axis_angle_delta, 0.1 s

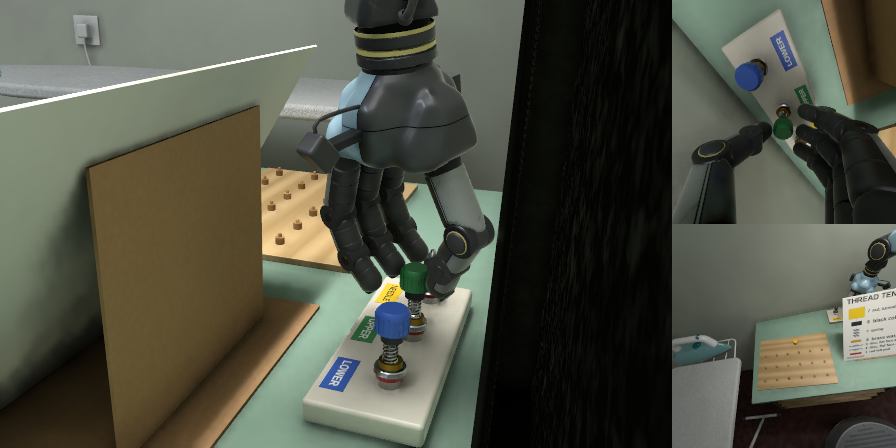R 794 -41 855, 12 16 -98, -82 58 0, 31, tips 0 -28 176, 30 26 178, 0 26 178, -30 25 178. Camera 843 -566 1077, -21 92 -34, 97 23 2

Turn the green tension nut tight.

position: 0.0 0.0 0.1; rotation: 0.00 0.01 -1.00 1.1; gripper: 2.3; thumb: 0.0 0.5 0.0; index: 0.0 -0.5 0.0; middle: 0.0 -0.4 0.0; ring: 0.0 -0.6 0.0
